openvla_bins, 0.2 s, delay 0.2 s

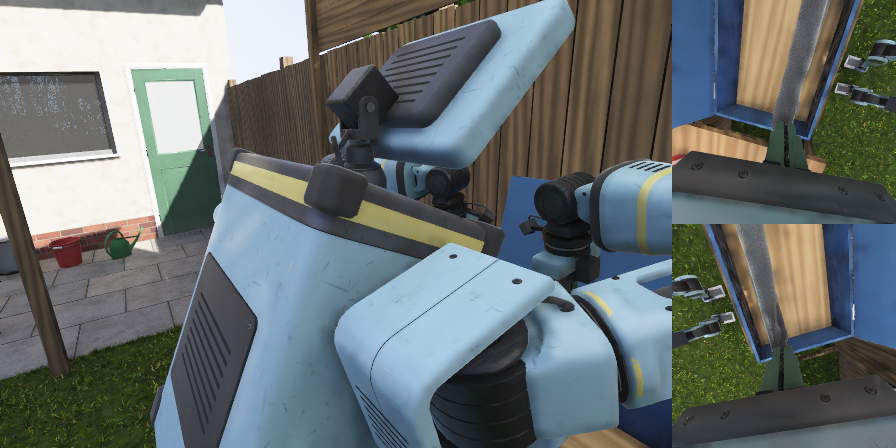R 399 151 667, 19 92 35, 86 -33 40, 3. L 276 97 878, 20 92 34, -86 33 -39, 3. Base. Camera 776, -6 -96 -28

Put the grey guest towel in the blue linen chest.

132 141 133 128 128 128 8 131 141 133 128 128 128 8 128 128 128
